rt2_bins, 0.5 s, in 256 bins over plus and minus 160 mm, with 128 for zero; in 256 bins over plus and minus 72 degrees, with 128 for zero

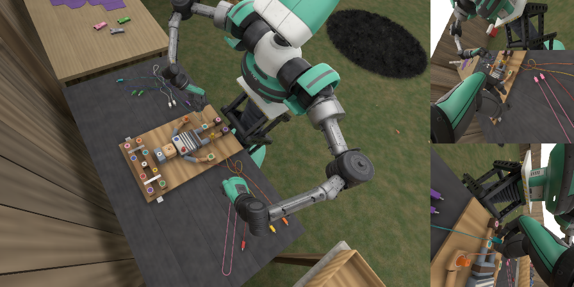R 315 -98 101, 14 57 -81, -97 24 0, 2, tips 20 35 125, 22 60 126, 5 44 116, -9 32 67, -20 34 61. L 461 336 222, 17 -11 -98, 52 86 0, 9, tips 21 -30 124, 21 -63 125, 5 -44 116, -9 -33 67, -20 -34 60. Base. Camera 671 409 928, -34 -33 -88, -83 55 12

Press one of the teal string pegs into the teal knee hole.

0 131 35 106 91 139 90 255 128 128 128 128 128 128 128 128 128 128 128 128 128 128 128 128 128 128 128 128 128 230 128 128 128 128 128 128 128 128 128 128 128 128 128 128 128 128 128 128
